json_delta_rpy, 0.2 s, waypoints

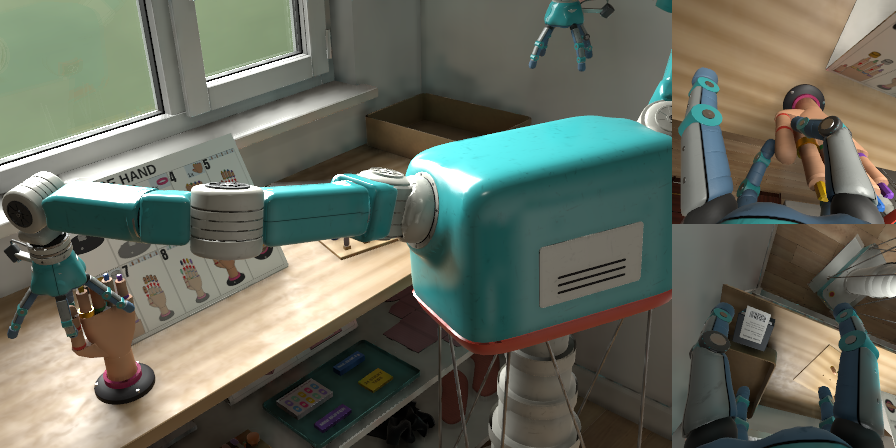R 437 -324 328, 0 0 -100, 0 100 0, 126, tips 0 -73 123, 72 0 123, 0 72 123, -72 0 123. L 123 775 157, 7 -1 -100, 100 -6 7, 25, tips 0 19 123, 86 0 117, 0 -19 123, -88 0 116. Base. Camera -936 692 797, 84 -28 -46, -35 -93 -7

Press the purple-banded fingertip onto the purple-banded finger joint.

{"right": {"position": {"x": 0.1, "y": 0.0, "z": -0.1}}, "left": {"position": {"x": -0.9, "y": -0.2, "z": 9.9}, "grip": 0.22, "thumb": {"thumb_x": 0.0, "thumb_y": 0.7, "thumb_z": 0.4}, "index": {"index_x": 10.0, "index_y": 0.0, "index_z": -7.0}, "middle": {"middle_x": 0.0, "middle_y": -0.3, "middle_z": 0.4}, "ring": {"ring_x": -7.3, "ring_y": 0.0, "ring_z": -5.8}}, "base": {"forward": 0.0, "left": 0.1, "turn_left": 0.0}}
